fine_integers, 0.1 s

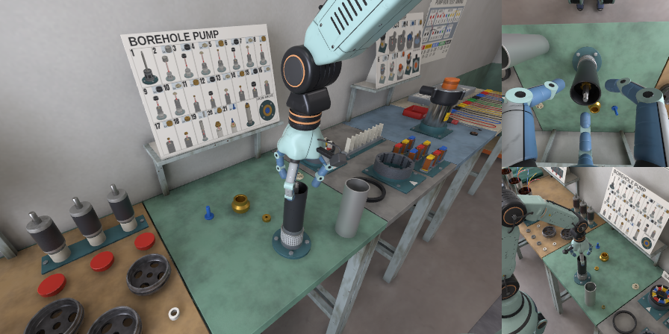R 384 -19 1001, 5 -3 -100, 49 87 0, 68, tips 0 -43 146, 36 21 144, -36 20 144. Base. Camera 75 308 1336, 70 -46 -55, -57 -82 -3
38429,-1860,100078,7879,29826,-205,6789,0,-4306,14554,3622,2061,14434,-3564,2047,14445,0,0,0

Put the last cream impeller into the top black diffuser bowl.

39228,-2805,102978,8009,29792,-208,4967,0,-3206,13354,2822,1661,13434,-2864,1647,13445,-7,-2,0
